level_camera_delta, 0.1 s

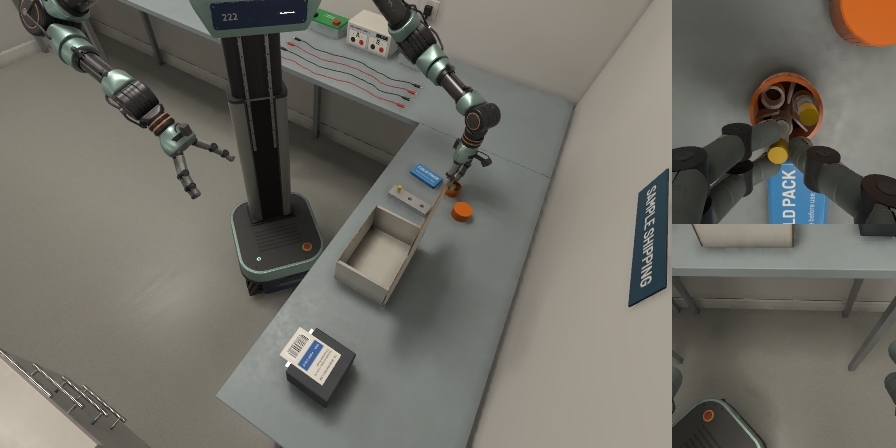R -273 692 647, 67 67 -32, -44 0 -90, 126, tips 0 -75 146, 12 74 147, -12 74 147. L 450 821 811, 0 100 0, -74 0 -67, 3, tips 0 10 146, 12 -10 147, -12 -9 147. Base. Camera 882, 6 81 59, 100 -7 0

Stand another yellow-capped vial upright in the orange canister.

R500500500500500500500 L500506500500500500497t500497499i500502500m500501499
